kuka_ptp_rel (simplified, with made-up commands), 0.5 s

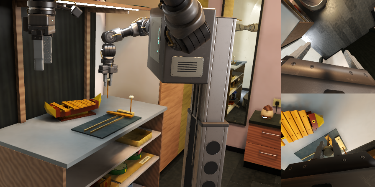R joints 88 93 -105 107 -73 -5 -21, 302 -608 190, 1 -1 -100, -82 -57 0, 25. L joints -39 138 44 102 -75 34 139, 497 392 467, 0 0 -100, 0 100 0, 110. Torso joints 778. Base. Camera 350 1194 588, -14 -96 -24, -99 13 5

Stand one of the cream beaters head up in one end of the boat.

R: PTP_REL {A1 -2.83, A2 -10.31, A3 1.47, A4 -16.18, A5 2.20, A6 3.20, A7 -5.25}
R: GRIP(0.2)
L: PTP_REL {A1 0.10, A2 -0.07, A3 0.04, A4 0.17, A5 -0.03, A6 -0.03, A7 0.10}
